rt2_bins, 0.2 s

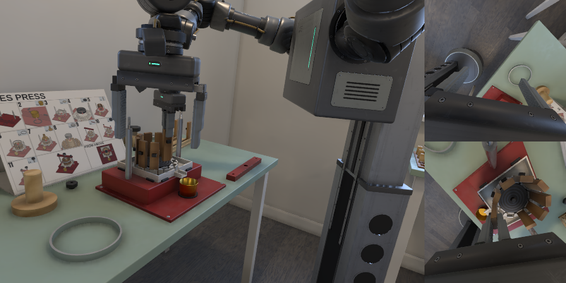R 487 -35 956, 0 0 -100, 65 -76 -1, 11. L 430 371 1056, 0 0 -100, 99 -11 0, 110. Base. Camera 339 797 1174, 1 -96 -27, -100 -4 9

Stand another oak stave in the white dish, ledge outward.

0 128 128 119 127 127 135 255 128 128 128 128 128 128 0 128 128 128
